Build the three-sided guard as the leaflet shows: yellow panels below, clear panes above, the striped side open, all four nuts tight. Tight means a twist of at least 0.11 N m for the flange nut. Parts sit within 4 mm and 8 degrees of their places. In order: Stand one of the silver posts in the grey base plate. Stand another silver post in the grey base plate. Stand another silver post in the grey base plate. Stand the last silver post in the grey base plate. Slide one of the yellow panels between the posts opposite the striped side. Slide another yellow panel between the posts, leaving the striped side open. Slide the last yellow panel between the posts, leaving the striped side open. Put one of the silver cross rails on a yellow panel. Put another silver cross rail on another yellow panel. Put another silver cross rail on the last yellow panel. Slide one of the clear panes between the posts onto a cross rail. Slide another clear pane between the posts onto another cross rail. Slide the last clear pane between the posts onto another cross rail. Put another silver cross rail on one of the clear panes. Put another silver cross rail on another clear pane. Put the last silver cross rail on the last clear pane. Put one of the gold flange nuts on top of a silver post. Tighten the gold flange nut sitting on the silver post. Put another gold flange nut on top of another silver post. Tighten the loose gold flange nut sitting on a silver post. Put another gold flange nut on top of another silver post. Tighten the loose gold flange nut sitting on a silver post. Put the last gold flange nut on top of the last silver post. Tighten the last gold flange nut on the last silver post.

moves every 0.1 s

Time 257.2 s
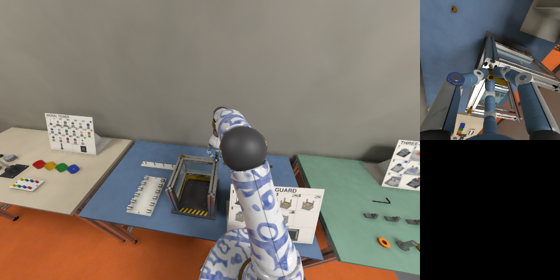C542 R509641378495600498471497404008t500489646i511507646m490506646e516550303

hold
R500501499
R501503499
R500505499500499500500
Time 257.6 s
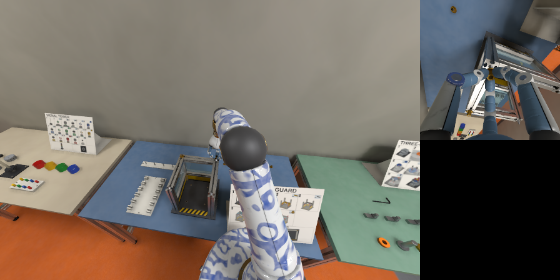C542 R509642378495600498471497404008t500489646i511507646m490506646e516550303

R500506500
R500505500
R500504500
R500503500
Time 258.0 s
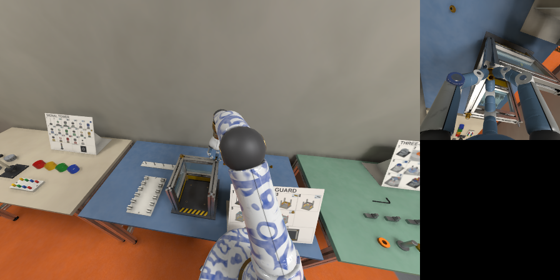C542 R509644378495600498472497404008t500489646i511507646m490506646e516551304

R500503500
R500502500
hold
hold
R500501500499500499500
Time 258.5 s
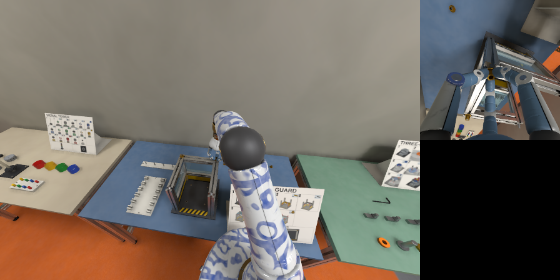C542 R509645378495600498472497404008t500489646i512507646m490506646e516551304

R500503500498500499500
R500504501497500499500
R500503501497500498500
R499502500501499497500
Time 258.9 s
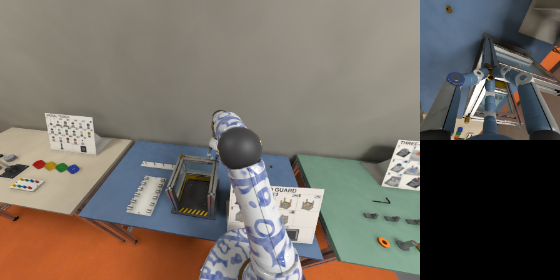C542 R509646378497600494472494404008t500489646i511507646m490506646e515553306

R499502499506503496500
R500502499505524497500e487498489
R500502500502547498500
R501502500500558499500
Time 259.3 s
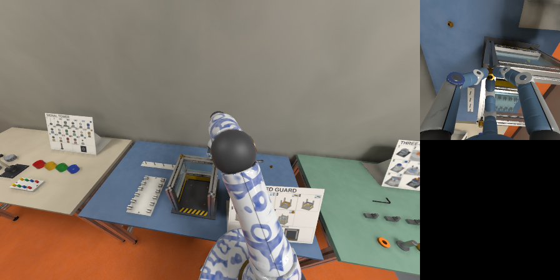C542 R509645378501600500441500419008t500489646i512506646m490506646e510552303

R501502500500560499500
R501502499500560499500e483507498
R501502499500560499500
R501502499500560499500e482509498
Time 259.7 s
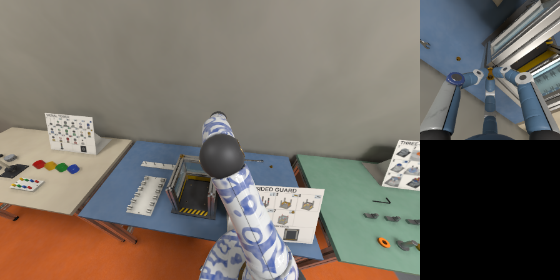C542 R509645378501600500400501492008t500489646i512507646m490506646e505554301

R501502498499561500500
R500502498499560500500t500512494i485491490m515491491e483511499
R500502498499561499500
R499502498499560499500
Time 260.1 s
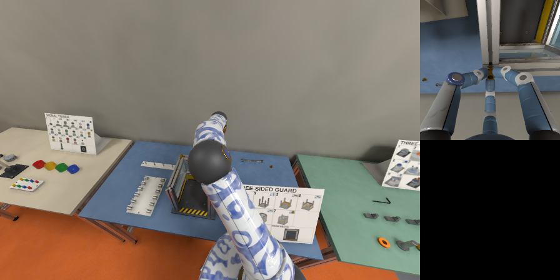C542 R509645378500600500431501572008t500489646i512507646m490507646e498558300

R499502498499560499500e483513499
R499502498499560500500
R499502498500560500500e483515499
R499502499500561500500
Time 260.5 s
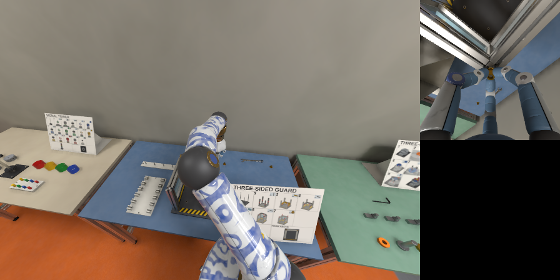C542 R509645377500600500511500599008t500489646i512507646m490507646e491563300

R498502499499560500500
R498502499499560500500e487516501
R498502500499560500500
R498502500499560500500e487518502
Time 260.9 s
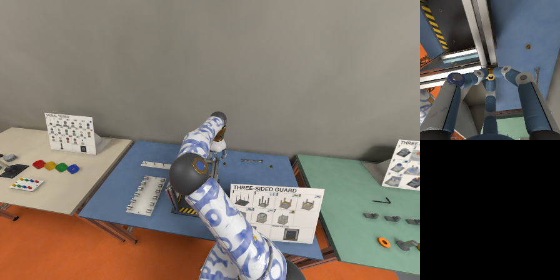C542 R509645377501600500583500555008t500489646i512507646m490507646e486569300

R498502500500561500500
R498502500500561500500
R499502501500561500500e491516502
R499502501500560500500
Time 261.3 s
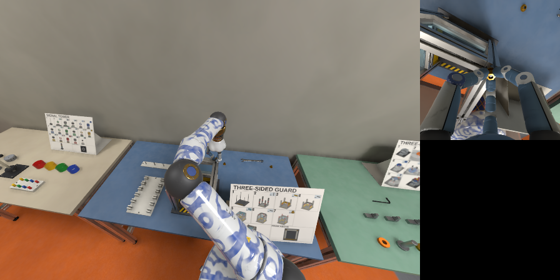C542 R508645378501600500596499470008t500489646i512507646m490507646e482576300

R499502501500560500500e492516503
R500502501500560500500i483492490m513490491
R500502501500560500500t500509496i487494493m510492494e494516503
R500502501500560500500t500503499i496498498m504497498
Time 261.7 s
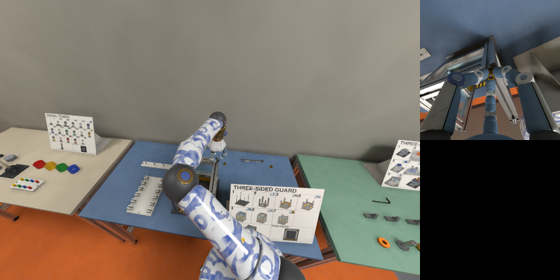C542 R508645378501600499539499408008t500489646i512507646m490507646e479582302

R500502501500557500500t500499500i501500500m500501500
R501502500500536500500t500499500i501501500m499501500e496510501
Rt500498500i502501500m498501500
Rt500498500i502502500m498501500
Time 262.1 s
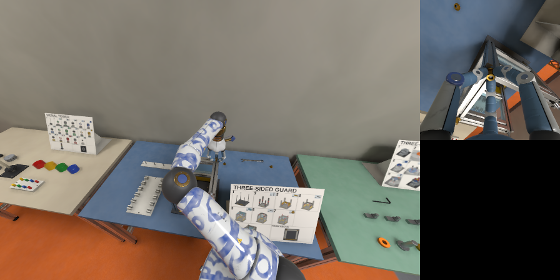C542 R509646378501600499486499401012t500487646i514507646m489508646e478586302

R500501500t500497499i503502500m497502500
Rt500497499m497502500
Rt500497500i501500500m497501500
R500498500501488500500m499500500
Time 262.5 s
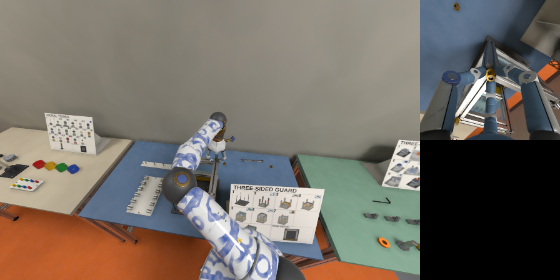C542 R508646378501600499486499401018t500484646i516509646m486510646e478586302

R500495500501466500500t500498501i499500501m499499501
R500495500500449500500m499499501
R500497500500443500500i500501500e505487498
R499499499500443501500
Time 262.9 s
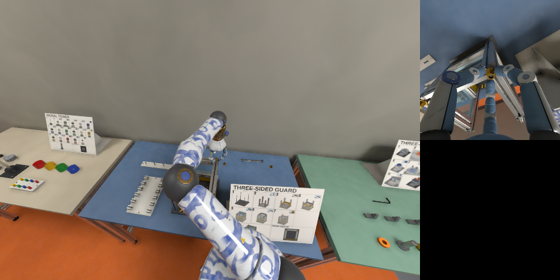C542 R508645378501600500548499412020t500482647i516509647m485509647e480581301

R499500499500443501500e505488497
R500500499500443500500
R500500499501443500500
R500499499501442501500e508486497
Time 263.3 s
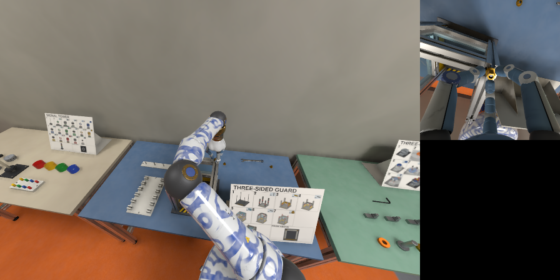C542 R508645378500600500597500478020t500482647i516509646m484509647e482575300

R501499499500443500500
R501500500500443500500
R500500500500443500500e510486499
R501499499500443500500
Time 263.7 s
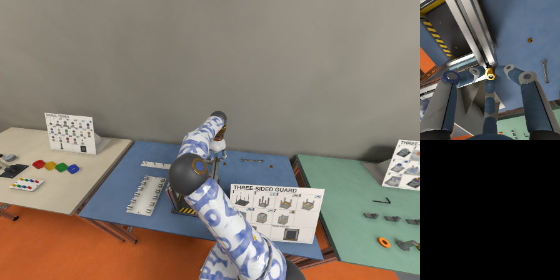C542 R508645377500600500581500558020t500482647i516509646m484509647e486569300

R500499499500443500500e510487500
R501499500500443501500
R501500500500443501500e512488500
R501500500500443500500
